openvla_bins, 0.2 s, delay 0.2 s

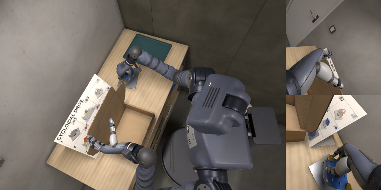R -113 -116 1259, 11 40 91, -94 34 -4, 21, tips 15 24 124, 15 75 126, 6 43 74, -10 40 66, -21 39 59. L -171 141 782, -50 -74 44, 78 -61 -13, 96, tips 15 12 123, 21 -106 124, 4 -106 125, -13 -107 122, -28 -104 102. Base. Camera 1198, -11 -39 -91

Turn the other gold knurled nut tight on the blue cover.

128 126 129 128 128 128 14 128 128 128 128 126 128 128 128 128 128 128 128 128 128 128 128 128 128 128 128 128 255 128 128 128 128 128 128 128 128 128 128 128 128 128 128 128 128 128 128
